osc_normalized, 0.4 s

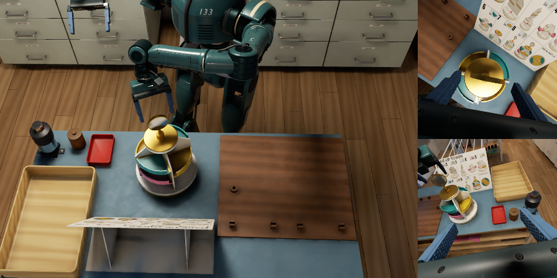R 358 -260 406, 66 51 -56, 60 -80 -2, 110. L 485 116 338, 26 34 -90, 81 -58 1, 88. Base. Camera 1139 787 1527, -46 -33 -82, -56 83 -2

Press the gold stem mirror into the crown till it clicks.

[0.000, 0.000, 0.000, 0.000, 0.000, 0.000, -1.00, -0.305, 0.225, 0.190, 0.000, 0.000, 0.000, -0.61, 0.000, 0.000, 0.000]
